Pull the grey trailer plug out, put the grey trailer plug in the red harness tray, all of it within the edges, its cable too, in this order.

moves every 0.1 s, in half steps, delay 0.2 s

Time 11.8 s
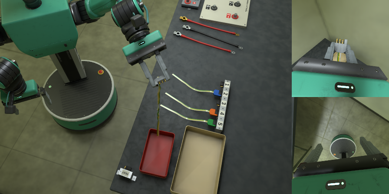C559 R390702360500600501405500468110e310661407 L507643345541542419409528469031e477662474

Le500500502
hold
hold
hold
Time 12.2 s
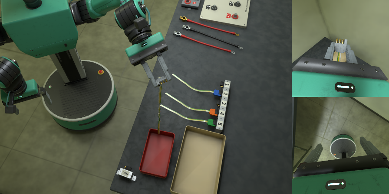C559 R390702360500600501405500468110e310661407 L507647347540542418409528469031e479662477

hold
hold
hold
hold
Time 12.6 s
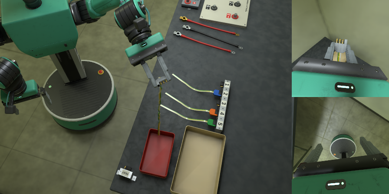C559 R390702360500600501405500468110e310661407 L507647347540542419409528469031e479662477

hold
hold
hold
hold
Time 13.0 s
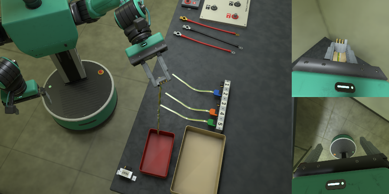C559 R390702360500600501405500468110e310661407 L507647347540542419409528469031e479662477

hold
hold
hold
L492508487495494505500
